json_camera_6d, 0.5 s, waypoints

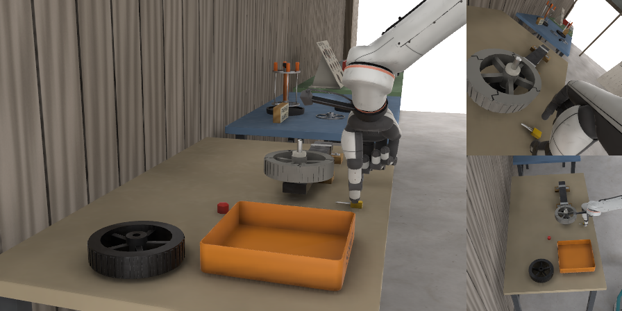R 259 68 1154, 0 97 24, 30 -23 92, 30, tips 21 31 177, 21 103 178, 9 62 104, -15 58 91, -31 57 82. Camera 382, 0 -97 -24
{"arm": {"position": [0.259, 0.068, 1.154], "rotation": [-0.952, -0.077, 0.295, 0.305, -0.233, 0.924], "gripper": 0.030, "thumb": [0.021, 0.031, 0.177], "index": [0.021, 0.103, 0.178], "middle": [0.009, 0.062, 0.104], "ring": [-0.015, 0.058, 0.091], "little": [-0.031, 0.057, 0.082]}}

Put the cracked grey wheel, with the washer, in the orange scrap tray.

{"arm": {"position": [0.260, 0.044, 1.148], "rotation": [-0.953, -0.074, 0.295, 0.304, -0.231, 0.924], "gripper": 0.030, "thumb": [0.021, 0.031, 0.177], "index": [0.021, 0.102, 0.178], "middle": [0.009, 0.062, 0.106], "ring": [-0.014, 0.057, 0.094], "little": [-0.030, 0.056, 0.084]}}
